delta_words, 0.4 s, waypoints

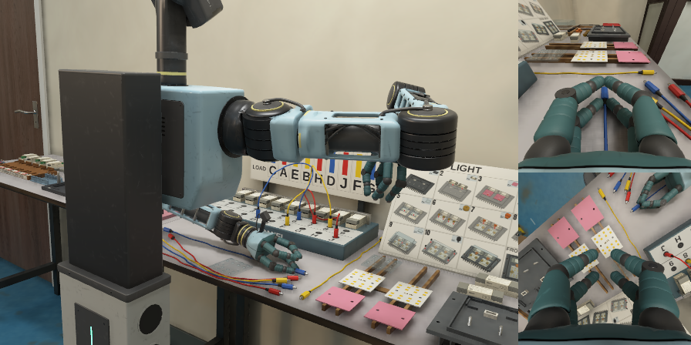R 284 271 1047, -20 98 -7, -34 0 94, 16, tips 19 -16 131, 19 16 131, -19 16 131, -19 -16 131. L 103 478 1119, 79 22 -57, -58 0 -81, 0, tips 19 6 132, 19 -7 132, -19 -9 133, -19 10 133. Base. Camera 504, 1 22 98, 100 -3 0

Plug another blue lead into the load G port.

R right 1t500500500i500500500m500500500r500500500 L right 7 up 62 away 23 tipaway 7 cw 11 tipleft 6t500477487i500532479m500532479r500466477 B500500500
